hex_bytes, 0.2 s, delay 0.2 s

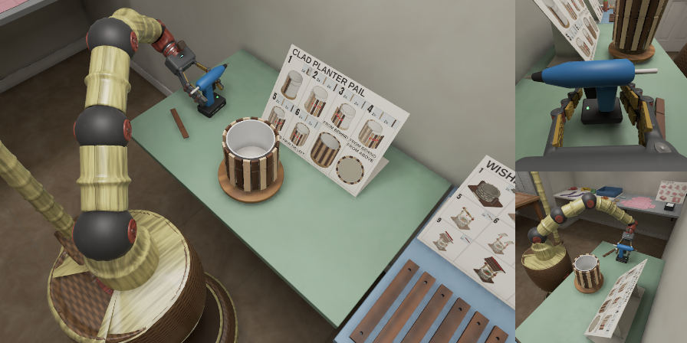R -164 920 942, 68 50 -54, -62 0 -78, 80. Base. Camera 1001, 0 83 55, 100 0 0

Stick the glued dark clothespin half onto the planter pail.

7EA802661800800800658800800800
